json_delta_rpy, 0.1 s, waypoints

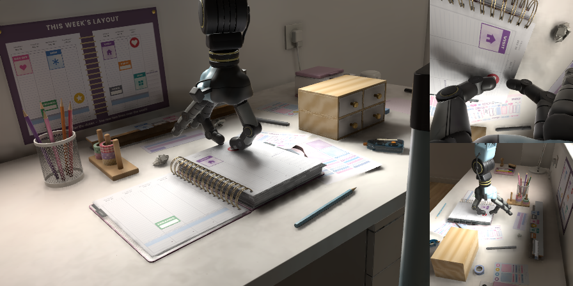R 463 -244 34, 7 -1 -100, 100 2 7, 18, tips 0 -22 157, 30 125 157, 0 20 160, -30 124 157. Base. Camera -101 385 361, 65 -68 -36, -74 -66 -9

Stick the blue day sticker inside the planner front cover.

{"arm": {"position": {"x": 0.2, "y": -0.1, "z": -4.7}, "rotation": {"roll": 0.0, "pitch": -0.1, "yaw": 0.0}, "thumb": {"thumb_x": 0.0, "thumb_y": 0.1, "thumb_z": 0.8}, "index": {"index_x": 0.0, "index_y": 0.3, "index_z": -0.3}, "middle": {"middle_x": 0.0, "middle_y": 0.3, "middle_z": 0.2}, "ring": {"ring_x": 0.0, "ring_y": 0.3, "ring_z": -0.3}}, "base": {"forward": 0.8, "left": 0.0, "turn_left": 0.0}}
